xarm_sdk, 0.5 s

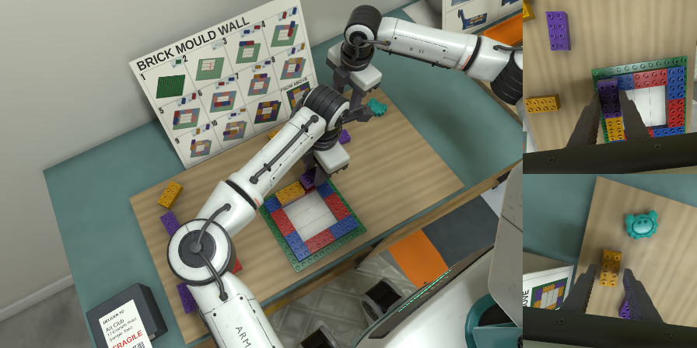R 572 -253 59, -1 0 -100, -100 -2 1, 45. L 450 -59 92, 0 0 -100, -100 8 0, 30. Base. Camera 206 196 834, 39 -19 -90, -56 -83 -6
right.set_servo_cartesian([571.6, -252.5, 59.3, 179.6, 0.0, -89.0])
right.set_gripper_position(301)
left.set_servo_cartesian([450.5, -59.5, 92.2, -179.8, -0.2, -94.6])
left.set_gripper_position(201)
base.move(0.0, 0.0, 0.0)

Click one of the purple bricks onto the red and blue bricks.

right.set_servo_cartesian([571.6, -252.5, 59.5, 179.7, 0.0, -88.9])
left.set_servo_cartesian([451.5, -57.0, 69.8, -180.1, 0.2, -94.1])
left.set_gripper_position(0)
base.move(-0.1, 0.1, 0.0)
